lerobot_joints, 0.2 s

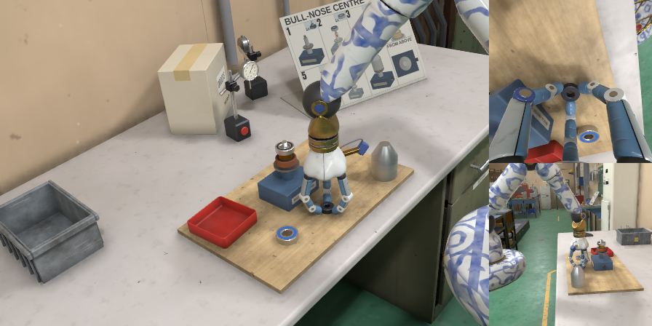R joints 31 38 25 112 -26 36 -94, 483 -81 26, 0 0 -100, -26 97 0, 27, tips 0 -22 146, 18 11 146, -18 11 146. Torso joints 475. Base. Camera 190 803 736, 40 -75 -53, -91 -40 -12
{"j1.pos": 30.9, "j2.pos": 37.8, "j3.pos": 24.7, "j4.pos": 112.0, "j5.pos": -26.0, "j6.pos": 35.6, "j7.pos": -94.3, "grip.pos": 19, "thumb_x.pos": 0.0, "thumb_y.pos": -21.5, "thumb_z.pos": 146.2, "index_x.pos": 18.2, "index_y.pos": 11.1, "index_z.pos": 146.2, "middle_x.pos": -18.4, "middle_y.pos": 10.8, "middle_z.pos": 145.8, "t1.pos": 475.3, "forward.pos": 0.0, "left.pos": 0.0, "turn_left.pos": 0.0}

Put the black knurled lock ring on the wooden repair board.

{"j1.pos": 31.2, "j2.pos": 37.3, "j3.pos": 25.0, "j4.pos": 112.1, "j5.pos": -25.7, "j6.pos": 36.0, "j7.pos": -94.5, "grip.pos": 22, "thumb_x.pos": 0.0, "thumb_y.pos": -23.9, "thumb_z.pos": 146.2, "index_x.pos": 20.2, "index_y.pos": 12.1, "index_z.pos": 146.2, "middle_x.pos": -20.3, "middle_y.pos": 11.8, "middle_z.pos": 145.8, "t1.pos": 475.3, "forward.pos": -0.1, "left.pos": 0.0, "turn_left.pos": 0.0}
